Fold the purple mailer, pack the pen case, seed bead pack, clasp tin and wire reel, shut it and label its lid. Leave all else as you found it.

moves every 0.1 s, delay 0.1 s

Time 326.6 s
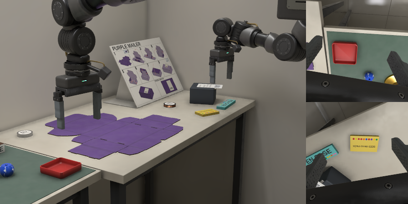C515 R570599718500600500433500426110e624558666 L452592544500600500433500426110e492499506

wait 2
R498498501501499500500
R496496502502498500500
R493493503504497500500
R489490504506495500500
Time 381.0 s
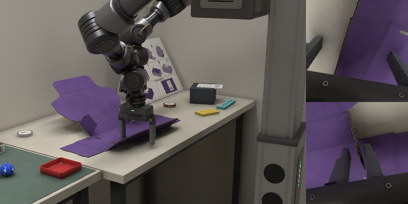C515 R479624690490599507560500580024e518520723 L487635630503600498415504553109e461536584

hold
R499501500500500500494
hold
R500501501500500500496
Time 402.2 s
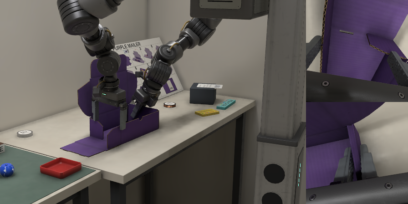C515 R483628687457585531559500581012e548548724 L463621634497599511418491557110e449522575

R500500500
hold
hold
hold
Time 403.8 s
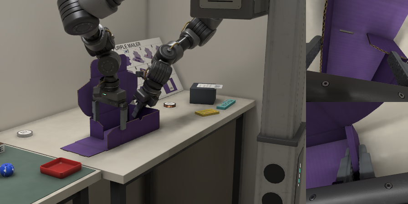C515 R483628686458585532559500581014e548549724 L463621634497599511418491557110e449522575

R500502500500499500495
R500507500
R500512500
R500515499499500500500
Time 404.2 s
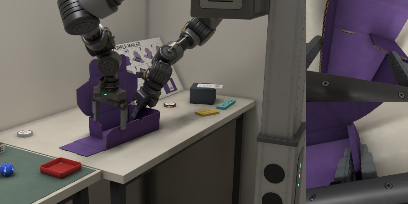C515 R483630687457584532559500581012e547548724 L463621634497599511418491557110e449522575

R500516499
R500516499
R499516499 L500499499
R499513500 L503494496
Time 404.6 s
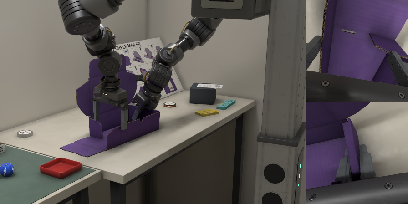C515 R484632686459586531560500580010e547549723 L464621634497599511418491557110e449522575

L507489491
L510486484
L510487483
L506493490
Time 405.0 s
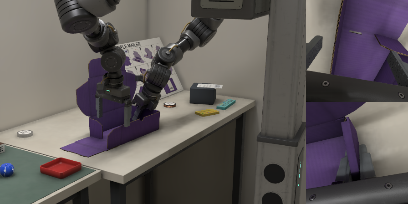C515 R484632686460587529560500580010e548550722 L468615628497599511418491557110e447520569

hold
hold
hold
hold
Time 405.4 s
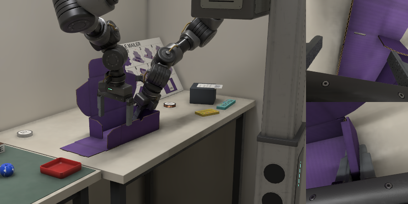C515 R484633686460587529560501580010e548550722 L468615627497599511418491557110e447520569

hold
L498500501
L497501502
hold
L498501502
hold
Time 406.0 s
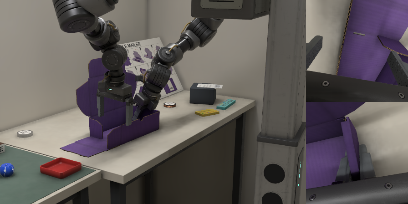C515 R484633686460587529560501580010e548550722 L468615627497599511418491557110e447520569

hold
R498508501504499504495 L499499495499513502460e497494499
R498507501504499504495 L500498489499526504460e495489497
R498507501503499504495 L501498485498532506460e494489495
L502498484498532506460e495490495
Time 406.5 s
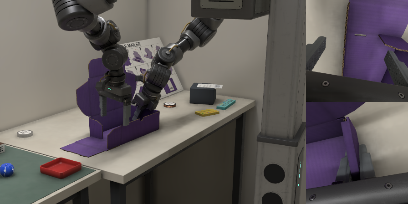C515 R484633686460587529559501581009e548549723 L468614624496599511434489574085e445517568

L502498485498532506500
L501498486498532506500
L501501487497532506500
L501501488497533505500
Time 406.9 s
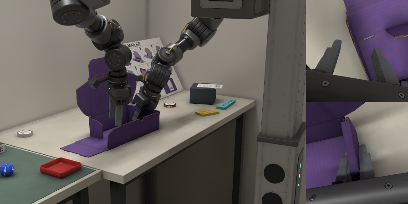C515 R484633686460587529559501581009e548549723 L469613618492599511474487596052e444514566

L502502489496533504500
L501504490496532504500e498493504
L501505492495532504500
L500506493495532504500
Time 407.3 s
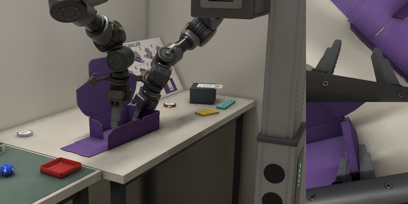C515 R484633686460587528559501581009e548549723 L470614613491599510514491599052e443512566

L500510493496530504500
L498516493496527503500e503513491
L492529494498518502500
L486538496
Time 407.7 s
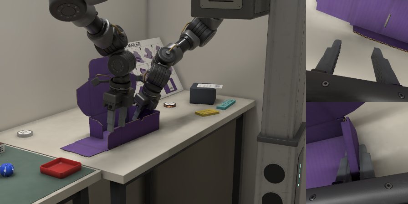C515 R484633686460587528559501581009e548549723 L470618610489599508554499584052e443513567

L480529501500501500500
R498507502504500504500 L478512506
L478501513
L479500518
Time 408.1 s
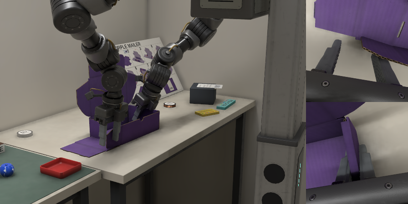C515 R484633686460587529559501581009e548550722 L463629610489599508560500580052e445519564

R498507501 L483500524
L488500528
L497500531
L505500529
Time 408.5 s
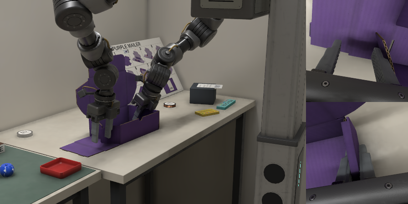C515 R484633686461587529560500580009e548550722 L457629620489599508560500580052e447519572

L512501525
L516501521
L521501515
L523501510e507504515
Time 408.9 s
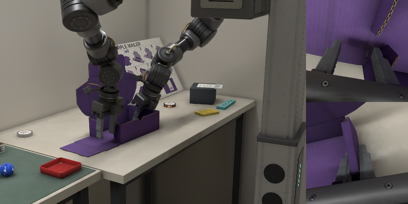C515 R484633686460587529559500580009e548549722 L462629629489599508559500580051e450521580

L517501506
L505500502
L486500496
L472500489
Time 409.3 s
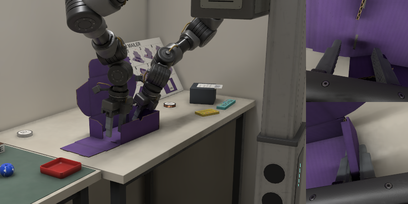C515 R484633686460587528559501581009e548550723 L468629631489599508559500580052e451521583

L464501479499500499500
L465501471498500498500
L462501469498500497500
L460501471498500496500
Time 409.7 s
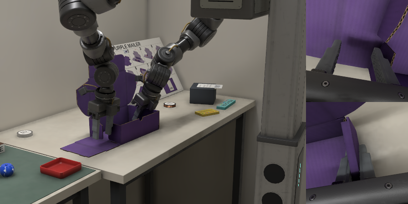C515 R484633686460587529559501581009e548549723 L454629622491599507559500581052e446517572

L458501475497500496500
L457501478497500497500
L456501480497500497500
L456502480497500496500e500501496
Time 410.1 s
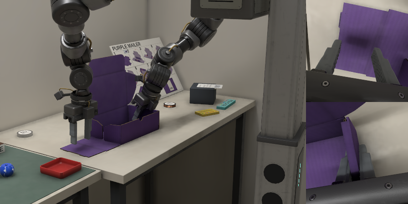C515 R484633686460587529559501581009e548550723 L437629611496600503559500581052e444515567

L459507480498500497500
L466513481498500498500
L479511489
L492505497
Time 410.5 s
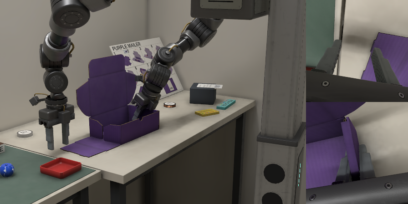C515 R484633686460587529559500581009e548550723 L421632603500600500559500581052e446518568

L498500501500500500500
L500500501
hold
hold
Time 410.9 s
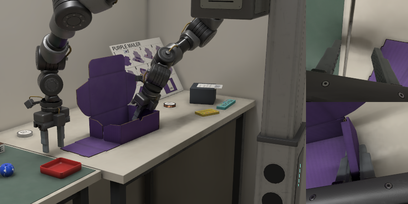C515 R484633686460587529559501581009e548550723 L421632603500600500559500580052e446518568

hold
L500501501
hold
L500501501
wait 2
L501505500497500502500
L502509499494499503500
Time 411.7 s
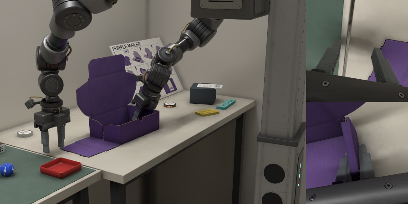C515 R484633686460587529559501581009e548550723 L421633603500600500559500581052e446519569

L502511500495499503500
L501509502
L501505503
L502502505
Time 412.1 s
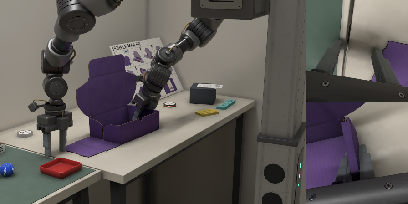C515 R484633686460587529559501581009e548550723 L422636603496600495558506581051e448521572

L504502507
L505502509501500499500
L504498508504500496500
L503493507509500493500
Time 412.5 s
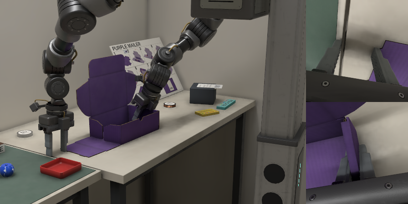C515 R484633686460587529559500581009e548550723 L423636604496600495558506581050e448521573

L505487508514501490500
L507484511517501488500
L511482516519501486500
L514483521519500486500
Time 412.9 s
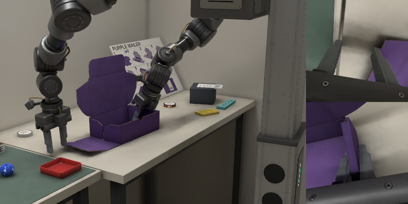C515 R484633686460587529559500581009e548550723 L424631605510599513558483580049e444518561

L519488527518500486500
L521495530516501488500
L520504528510501492500
L517514524503500497500
